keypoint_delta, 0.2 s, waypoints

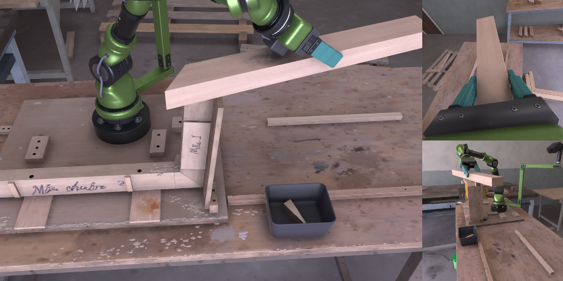R 201 408 682, 74 61 29, 37 0 -93, 66. Camera 834, -1 68 73, 100 1 0

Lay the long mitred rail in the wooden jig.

R410507453513501479496501495
